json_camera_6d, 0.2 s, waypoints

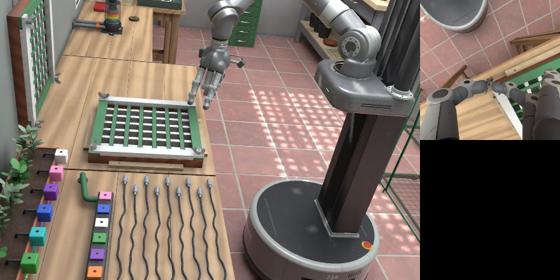R 4 -167 1612, -14 85 51, -40 42 -82, 8, tips 0 -19 158, 30 115 165, 0 13 160, -30 108 169. Base. Camera 1600, 13 -83 -54
{"arm": {"position": [0.004, -0.167, 1.612], "rotation": [0.906, 0.315, -0.281, -0.399, 0.419, -0.816], "gripper": 0.008, "thumb": [0.000, -0.019, 0.158], "index": [0.030, 0.115, 0.165], "middle": [0.000, 0.013, 0.160], "ring": [-0.030, 0.108, 0.169]}, "base": [0.000, 0.000, 0.000]}

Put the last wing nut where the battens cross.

{"arm": {"position": [-0.046, -0.159, 1.610], "rotation": [0.905, 0.323, -0.276, -0.398, 0.419, -0.816], "gripper": 0.000, "thumb": [0.000, -0.016, 0.156], "index": [0.030, 0.116, 0.165], "middle": [0.000, 0.010, 0.158], "ring": [-0.030, 0.108, 0.169]}, "base": [0.000, 0.000, 0.000]}
